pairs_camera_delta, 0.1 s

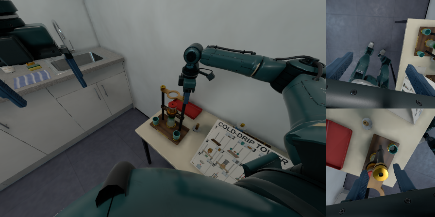R 114 -54 549, 0 71 70, -12 70 -71, 52. L -258 -42 257, 0 70 71, 79 -44 43, 110. Base. Head -18 45. Camera 665, 0 -71 -71

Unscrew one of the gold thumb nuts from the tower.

R: position x=+0 y=+0 z=+0 rotation rx=+0.0 ry=+0.0 rz=+0.1 grip=-5 | L: position x=+0 y=+0 z=+0 | base forward=+0 left=+0 turn_left=+0.0 | head pan=-0.1 tilt=-0.1
